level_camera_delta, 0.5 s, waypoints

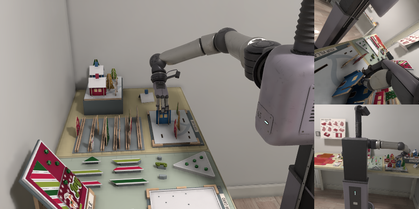R 31 545 1091, 0 99 -12, 10 -12 -99, 0, tips 13 34 104, 21 43 105, 6 43 105, -8 36 47. Base. Camera 614, 1 43 90, 100 -1 0

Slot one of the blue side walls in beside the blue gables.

R500508500500500500500t505532481i494483491m497483489r500500500 B500500500
